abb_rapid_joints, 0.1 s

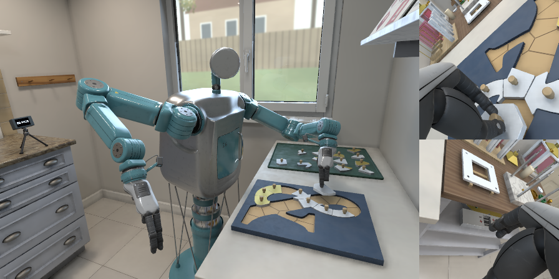R joints 70 147 -90 137 -107 30 -147, 198 -540 122, -5 0 -100, 88 -47 -5, 96, tips 15 -12 123, 21 106 124, 4 106 125. L joints 66 24 -53 91 74 -76 -25, 521 44 79, 0 0 -100, -22 98 0, 1, tips 15 -36 124, 16 -60 126, 7 -44 65. Torso joints 260. Base. Camera 635 -908 527, -52 80 -28, 84 54 -4
T_ROB_R: MoveAbsJ [70.4,146.7,-90.0,137.2,-106.5,30.2,-147.2], vmax, fine, tool0;
T_ROB_R: g_MoveTo 96.0;
T_ROB_R: Set_thumb [15.0,-12.0,123.1];
T_ROB_R: Set_index [21.2,105.6,124.2];
T_ROB_R: Set_middle [4.0,106.3,125.3];
T_ROB_L: MoveAbsJ [66.3,24.2,-53.1,90.9,74.3,-75.8,-25.5], vmax, fine, tool0;
T_ROB_L: g_MoveTo 1.1;
T_ROB_L: Set_thumb [15.4,-35.8,124.2];
T_ROB_L: Set_index [15.9,-59.7,125.8];
T_ROB_L: Set_middle [6.5,-44.1,64.8];
Set_torso [260.4];
Set_base [0.0,0.0,0.0];

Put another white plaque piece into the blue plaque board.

T_ROB_R: MoveAbsJ [70.3,146.7,-90.0,137.3,-106.4,30.1,-147.2], vmax, fine, tool0;
T_ROB_L: MoveAbsJ [66.5,21.0,-54.4,87.0,75.1,-75.4,-30.1], vmax, fine, tool0;
T_ROB_L: g_MoveTo 0.0;
T_ROB_L: Set_thumb [16.2,-42.3,122.4];
T_ROB_L: Set_index [16.8,-53.9,123.5];
T_ROB_L: Set_middle [6.5,-44.1,64.6];
